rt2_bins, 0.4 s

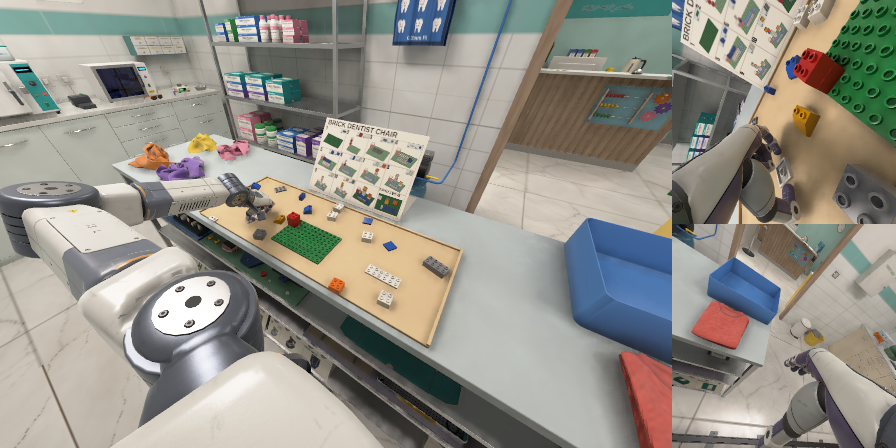R 351 -486 308, 0 0 -100, 100 0 0, 96, tips 15 -12 123, 21 106 124, 4 106 125, -13 107 122, -28 104 102. L 298 763 11, -12 38 -92, -96 -29 0, 28, tips 16 -17 107, 16 -76 108, 6 -43 72, -10 -41 63, -22 -40 57. Base. Head 52 39. Camera 103 67 519, 48 61 -63, 78 -62 0

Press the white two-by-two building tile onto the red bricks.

0 128 128 128 128 128 128 0 128 128 128 128 128 128 128 128 128 128 128 128 128 128 128 132 113 153 161 138 131 184 129 127 128 128 129 128 128 127 129 128 128 128 128 128 129 128 128 128 128 128
